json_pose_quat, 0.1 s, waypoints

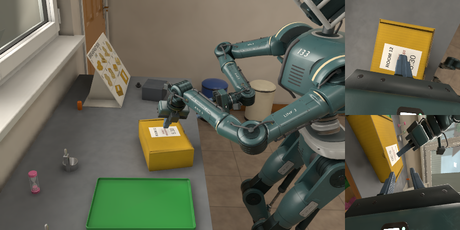R 443 -53 147, 95 21 -24, 23 6 97, 40. L 572 3 109, 24 -40 -89, -96 -23 -16, 0. Base. Camera 580 1162 761, -2 -89 -46, -100 0 4
{"right": {"position": [0.443, -0.053, 0.147], "rotation": [0.390, 0.491, 0.614, 0.479], "gripper": 0.040}, "left": {"position": [0.572, 0.003, 0.109], "rotation": [0.081, 0.751, -0.615, 0.225], "gripper": 0.000}, "base": [0.000, 0.000, 0.000]}

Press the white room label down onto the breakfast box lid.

{"right": {"position": [0.444, -0.053, 0.148], "rotation": [0.391, 0.488, 0.618, 0.477]}, "left": {"position": [0.548, -0.002, 0.099], "rotation": [0.081, 0.748, -0.618, 0.226]}}
